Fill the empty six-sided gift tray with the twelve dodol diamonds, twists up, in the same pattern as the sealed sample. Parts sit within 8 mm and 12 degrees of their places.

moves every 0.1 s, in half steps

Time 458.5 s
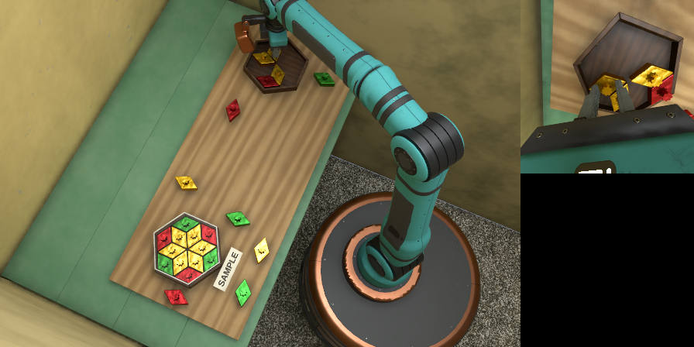C570 R515836470500600500514500401030

hold
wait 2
R499482497
R504466498
R519452495500498500500
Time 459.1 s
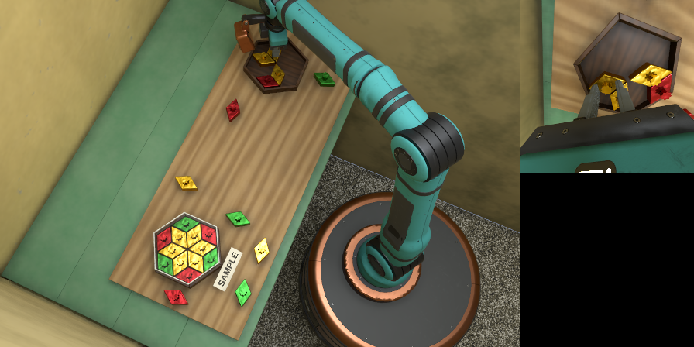C570 R515835470500600500514500401030

R542448493500496500500
R573458488500492500500
R600470486500488500500
R618484483501486498500
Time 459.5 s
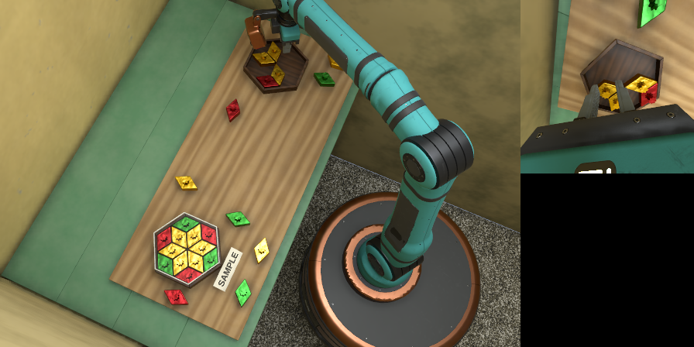C570 R525828469499600500517500402030

R625492483501486498500
R625496483501486498500
R624500482500486500500
R614502483500488500500
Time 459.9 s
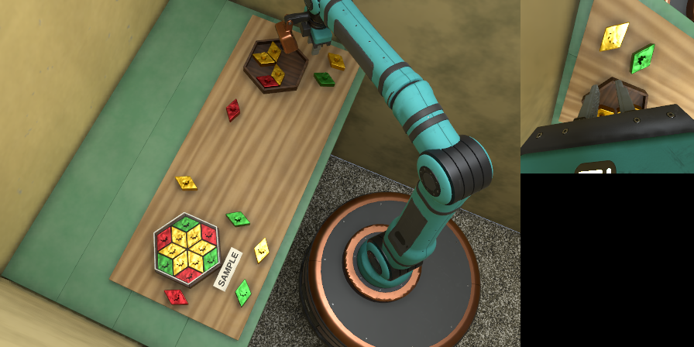C570 R545827467499600500525500403030

R601504485500490500500
R580506488499492497500
R559510492499494497500
R535510493
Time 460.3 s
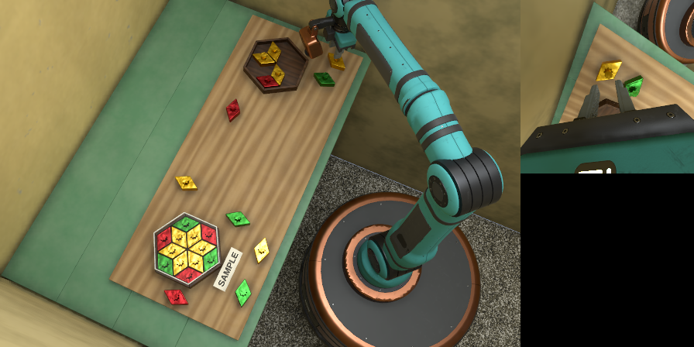C570 R560829465499600500531500405030

R518508494
R507504497
hold
R501500498
